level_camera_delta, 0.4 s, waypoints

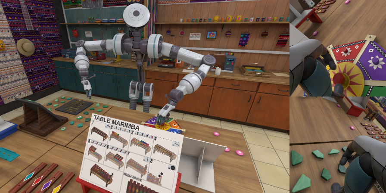R -538 620 1290, -1 100 -1, 37 0 -93, 31, tips 24 22 136, 24 94 137, 9 54 93. L 150 690 961, 1 100 0, 75 -1 67, 24, tips 25 -27 133, 25 -89 135, 8 -54 93. Base. Camera 1536, 0 43 90, 100 -1 0

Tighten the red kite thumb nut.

R500501500500500500499t500500500i500499499m500500500 L500510501500500500501t500501500i500500500m500500499 B500500500
